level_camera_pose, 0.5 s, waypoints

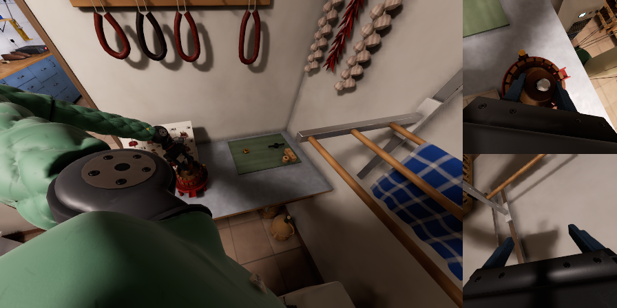R 620 -20 -311, 65 74 18, -1 -23 97, 110. L -237 640 540, 54 82 -21, -36 0 -93, 54. Base. Head 46 46. Camera 1618, 0 72 70, 100 0 0
R655495172565574518499477597110 L441660385554582479464500407054 B500500500 E500500

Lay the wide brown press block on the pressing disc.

L441667385554582479464500407070
